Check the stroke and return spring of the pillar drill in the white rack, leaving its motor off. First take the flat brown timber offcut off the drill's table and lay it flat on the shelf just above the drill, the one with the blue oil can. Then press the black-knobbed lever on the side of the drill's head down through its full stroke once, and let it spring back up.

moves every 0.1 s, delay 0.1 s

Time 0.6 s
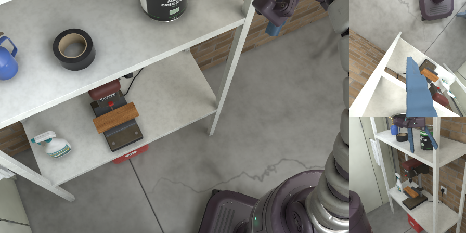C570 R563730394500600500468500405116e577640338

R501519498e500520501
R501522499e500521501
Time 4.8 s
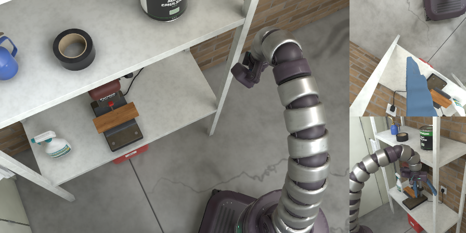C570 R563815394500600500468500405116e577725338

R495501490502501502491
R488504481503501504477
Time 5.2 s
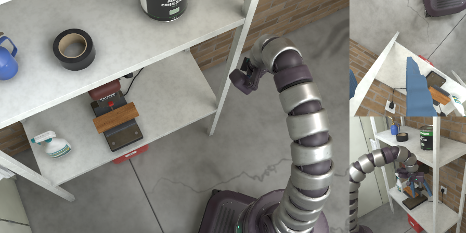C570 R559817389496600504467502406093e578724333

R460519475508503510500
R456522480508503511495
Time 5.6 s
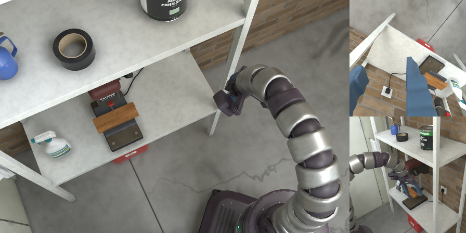C570 R541826380483597516462508408079e576724319

R452525492508503511500e485513490
R453525494508503511497e483515493
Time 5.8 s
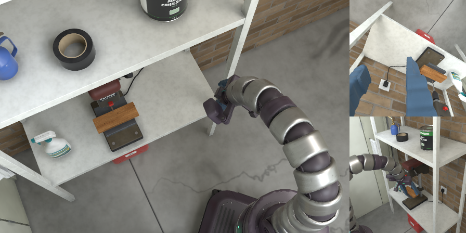C570 R530833378477595521459510409074e573726317

R453525495507503511500
R453524497507503511500
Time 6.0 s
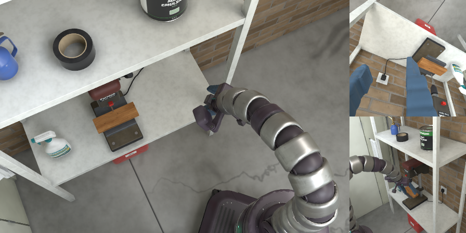C570 R520839378471592527456512411071e568729316

R453526498508503511500
R453526499509503511495
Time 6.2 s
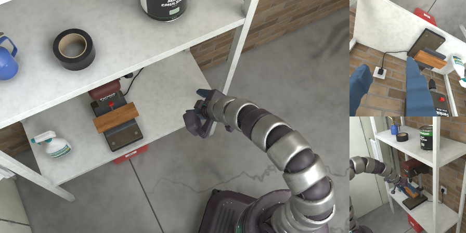C570 R509845378465588532453513413071e564733317

R454527499510502510500
R455527500512501509500
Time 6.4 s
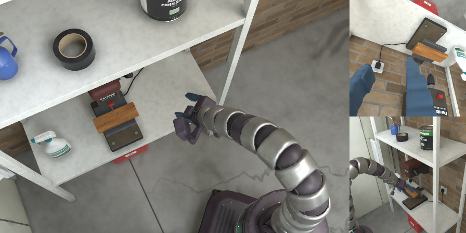C570 R499851378461584538450515415066e558738318

R455528502515500508500
R459529503517498506495e456541502
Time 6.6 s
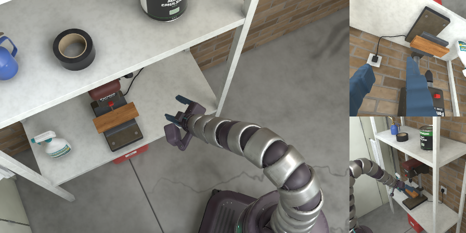C570 R489858379457578546449521417066e550745319

R465528504519497504500e455544498
R472525504519497502500e454545491
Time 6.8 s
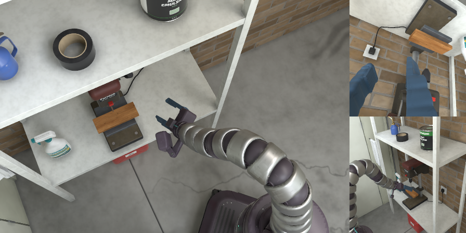C570 R481865380454571554450530419061e540753320

R478521504520497501500e455546485
R483518505520496499497
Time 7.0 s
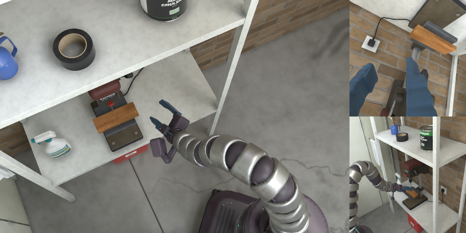C570 R475870381453563562452540422061e530763318

R488518505520496497500
R491515505519496497500
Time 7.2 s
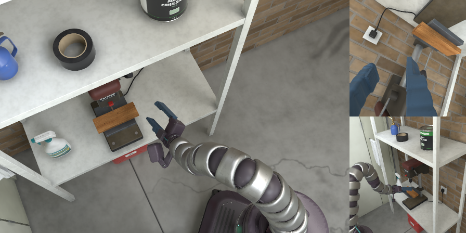C570 R472874382452555569455552427058e521772315

R493514504519495496500
R496513504519496495497
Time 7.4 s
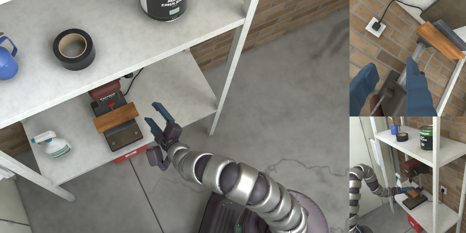C570 R470878384452547574460563433058e513781311

R498511504519496494500
R500511504519496494500
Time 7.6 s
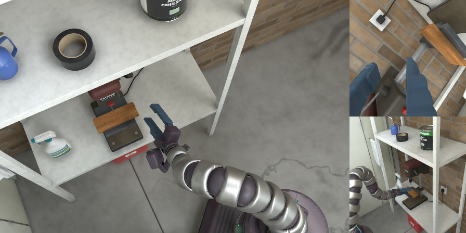C570 R470881385451539578465573442055e508791308

R501510504518496494500
R502510504518496494500
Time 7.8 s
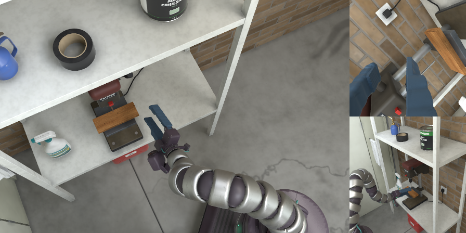C570 R470883386450531581471582451055e504800305

R503509504518495493500
R504508504517496493496
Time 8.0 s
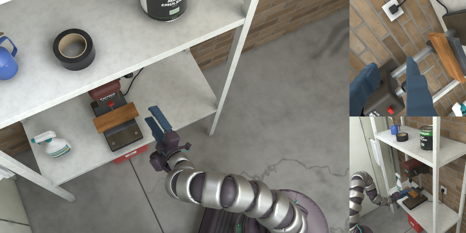C570 R470885387449523583478590461055e501810303

R506509504517496493500e499540509
R506506504517496493500
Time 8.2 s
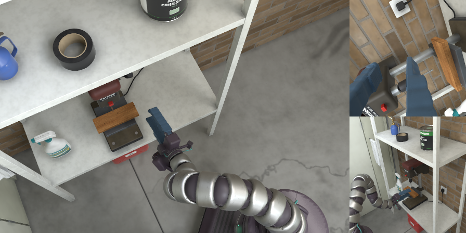C570 R471887388448516584484595472051e500819303

R507507504517496492500
R507506503516496493500
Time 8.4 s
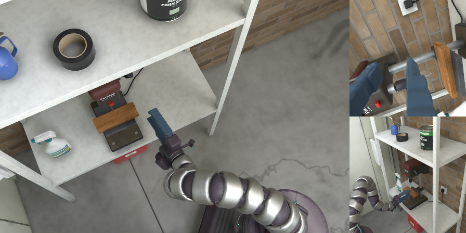C570 R473889389447509584492598484051e500826305

R507505502512496495500
R504502502508497497500
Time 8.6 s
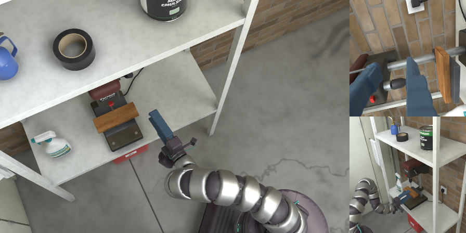C570 R474891389445503583498600495051e501834307

R502501501504499498500e502509501
hold
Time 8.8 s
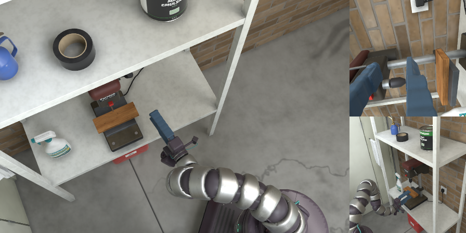C570 R475891390443500582500600500051e502838308

hold
hold
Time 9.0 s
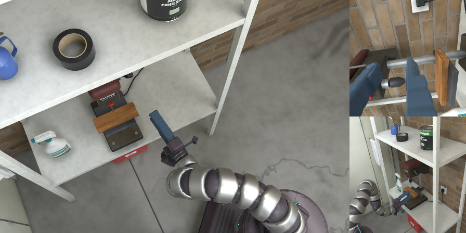C570 R475891390443500582500600500051e502839308

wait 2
R501498499
R501497499
hold
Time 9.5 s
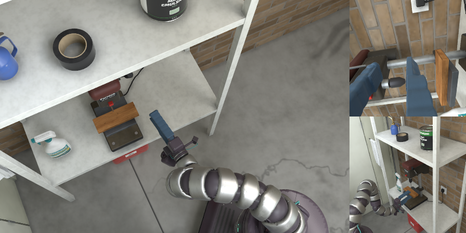C570 R475891390443500582500600500051e502839308

R501498499
hold
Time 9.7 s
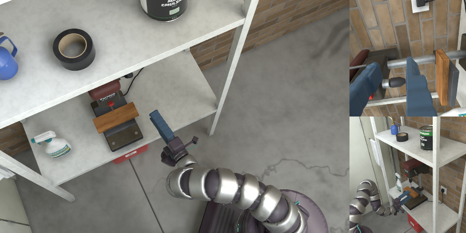C570 R475891390443500582500600500051e502838308

hold
R498508501500498500500e504510504
R494519503500496500500e509520509
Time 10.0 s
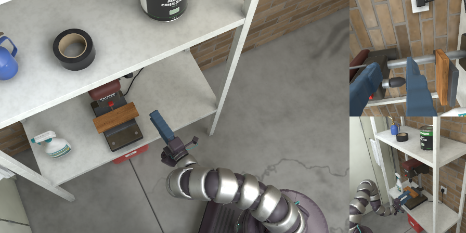C570 R475891390443500582500600500051e502838308

R490532505500493500500e517527524
R489540505500492500500
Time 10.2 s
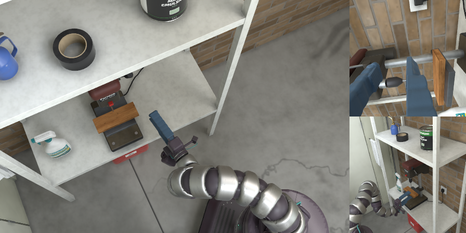C570 R473895391442500581500600500051e504843309

R487545505499490500500
R485543506499489499500
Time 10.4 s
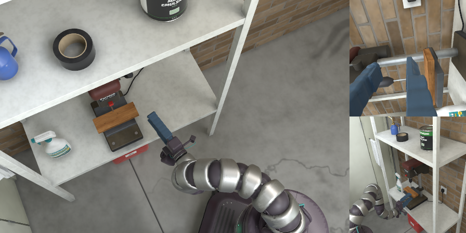C570 R471904392438499579500600501051e508850317

R483534509499490499500
R481524511499492499500
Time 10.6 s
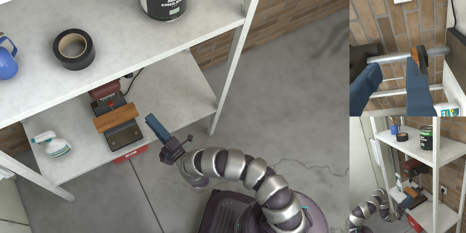C570 R467914394434499575499600501051e516858329

R481511514499494499500
R482502514499495499500
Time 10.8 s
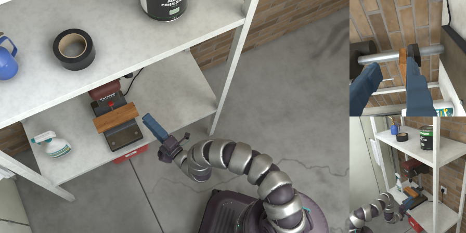C570 R463920397431498573499600501051e522864338

R482497516
R483495515499498499487
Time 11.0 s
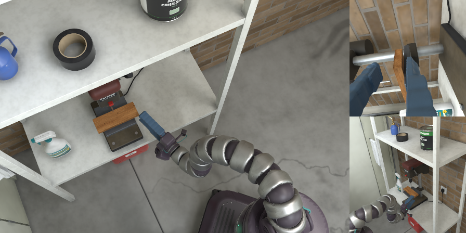C570 R459922401430498571499600501051e524865343

R484494514
R487493511499499499478
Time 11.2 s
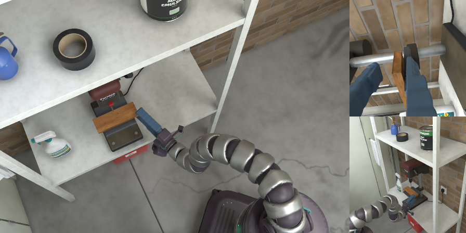C570 R456921405429499570499600501048e524865346

R492491506
R498491501
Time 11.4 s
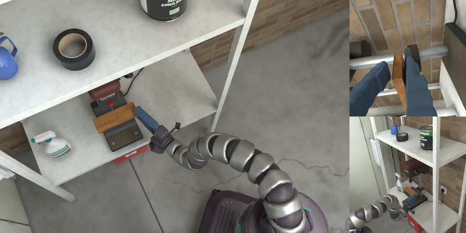C570 R453920408429499570499600501028e523865347

hold
R500496499
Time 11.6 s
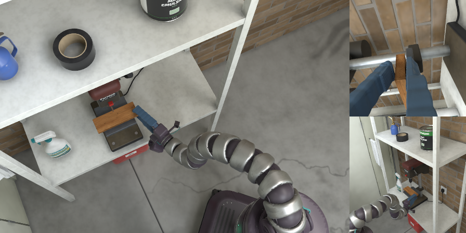C570 R452919408429500570500600500026e523862347

hold
R500498499500500500474
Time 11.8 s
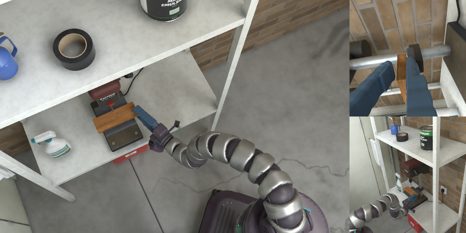C570 R452918408428500570500600500026e523862347

hold
hold
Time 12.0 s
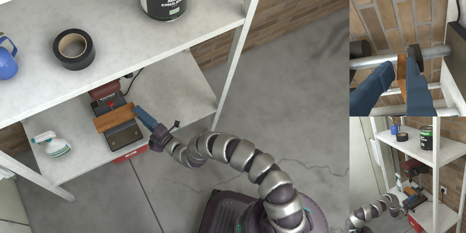C570 R452918408428500570500600500026e522862347

hold
hold
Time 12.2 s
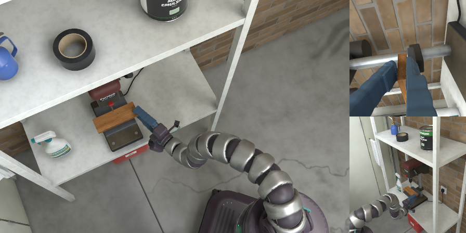C570 R452918408428500570500600500018e522862347

hold
R501496499
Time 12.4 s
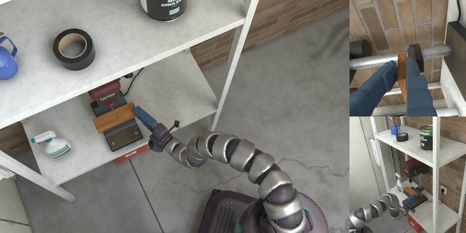C570 R452918408428500570500600500018e522862347

R501490499
R500488499
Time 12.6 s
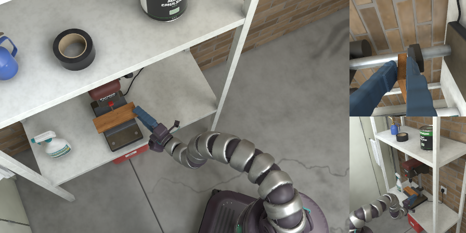C570 R452918408428500570500600500018e522861347

R499491500
hold
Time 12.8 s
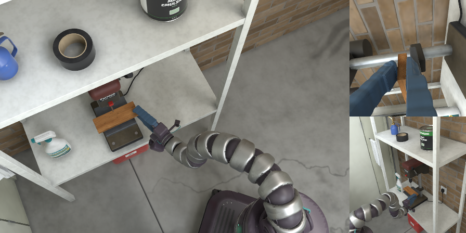C570 R452916408428501570501600500018e521858347

hold
hold
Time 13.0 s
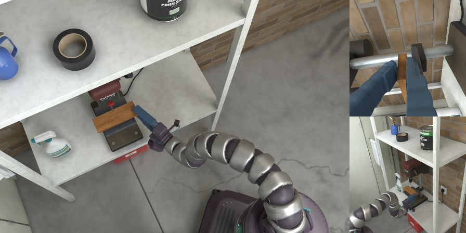C570 R452916408428500570501600500018e521858346

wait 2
R501496499
hold
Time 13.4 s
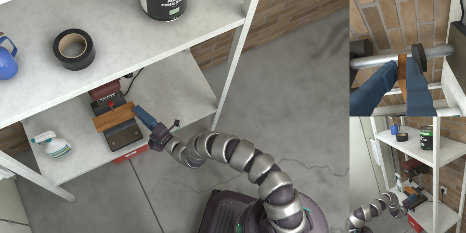C570 R452915408428500570501600500018e521858346

hold
R500498499500500502500
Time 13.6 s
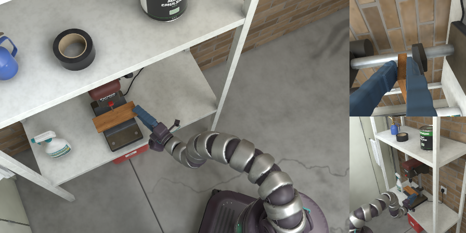C570 R452915408428500570501600500018e521858346

hold
R501497498
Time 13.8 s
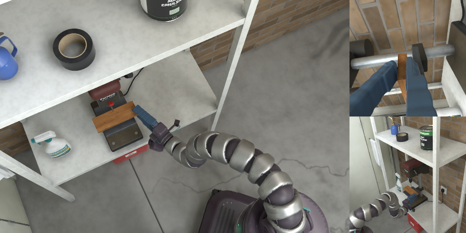C570 R452915408428500570500600500018e521858346

R504496490
R509496479
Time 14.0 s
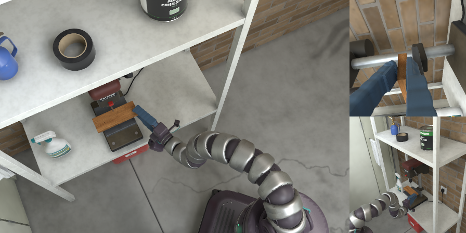C570 R452915408428500570500600500018e521858346

R513494468500501500500
R514490460500502500500
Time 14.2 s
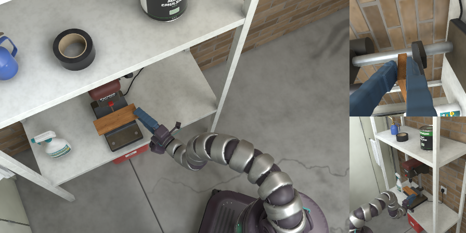C570 R454915403428501569500600499018e520857343

R514486454499503500500
R512479454499504500500
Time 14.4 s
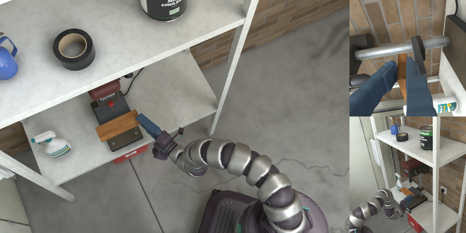C570 R457914395428503569502600498018e516854334

R511470463500506500500e474484415
R511466471501509501500e484485413
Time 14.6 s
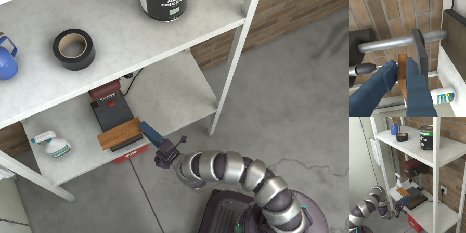C570 R459910384428505569503600496018e509849318

R511461475501510502500
R513459477501510502500
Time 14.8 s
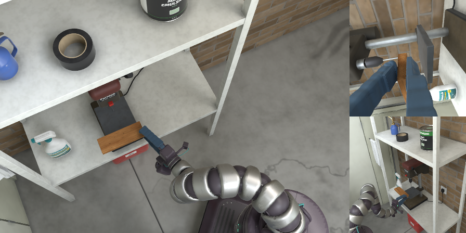C570 R462903378432506573504600496018e505845299

R515456479501512502500e497478429
R516453480501513502500
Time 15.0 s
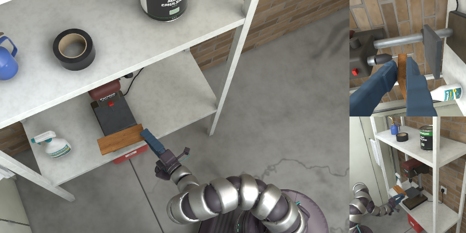C570 R464895373436506577504600496018e503841283

R516450479500513503500
R518447479500514503500
